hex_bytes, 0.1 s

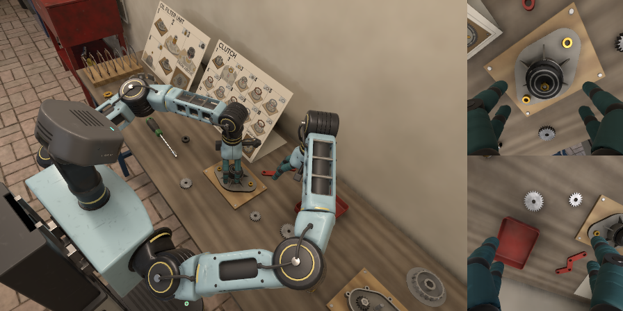R 220 670 477, 0 100 0, -88 0 48, 112, tips 19 -66 131, 19 66 131, -19 66 131, -19 -66 131. L 26 765 598, 0 100 0, 8 0 -100, 94, tips 18 55 131, 19 -55 131, -19 -55 131, -19 55 131. Base. Camera 850, 4 76 65, 100 -5 0

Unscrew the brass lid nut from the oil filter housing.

8008008008008008000008008008008008008008008008008008008008027F281F7FF7FE87A55C8007C57DF8008328078008328078007BF7FA800800800
